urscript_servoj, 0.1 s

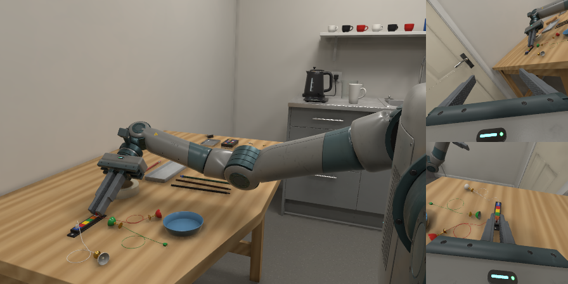R joints 63 13 -24 47 -96 96 -76, 772 -73 29, -8 82 -57, 100 10 0, 13. L joints 2 22 31 132 73 -64 128, 565 346 116, 87 -48 -7, -46 -77 -43, 128. Torso joints 568. Camera 173 477 409, 43 -87 -25, -90 -44 1
servoj([1.1000, 0.2193, -0.4262, 0.8200, -1.6762, 1.6766, -1.3213]) # right
rq_move(229) # right
servoj([0.0303, 0.3794, 0.5390, 2.2983, 1.2747, -1.1239, 2.2367]) # left
rq_move(0) # left
set_torso([0.568])

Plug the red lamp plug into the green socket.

servoj([1.1034, 0.2201, -0.4301, 0.8259, -1.6801, 1.6773, -1.3159]) # right
servoj([0.0306, 0.3792, 0.5381, 2.2984, 1.2742, -1.1237, 2.2366]) # left
